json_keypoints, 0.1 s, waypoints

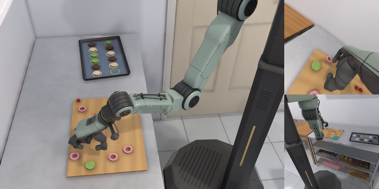R 412 554 846, 2 0 -100, 91 42 2, 27, tips 22 24 129, 22 89 131, 8 52 89, -14 49 79. Base. Camera -112 1126 1796, 35 -66 -67, -89 -46 0
{"arm": {"points": [409.7, 553.5, 966.4, 390.9, 544.1, 845.9, 434.0, 563.9, 847.0], "thumb": [21.7, 23.9, 128.7], "index": [22.1, 88.6, 130.8], "middle": [7.9, 52.3, 89.5], "ring": [-13.5, 48.5, 79.4]}, "base": [0.0, 0.0, 0.000]}

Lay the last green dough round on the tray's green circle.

{"arm": {"points": [387.1, 589.5, 960.5, 368.8, 580.9, 839.9, 411.1, 601.2, 841.2], "thumb": [21.7, 24.0, 128.7], "index": [22.1, 88.7, 130.8], "middle": [7.9, 52.3, 89.6], "ring": [-13.5, 48.5, 79.5]}, "base": [0.1, 0.0, -0.001]}
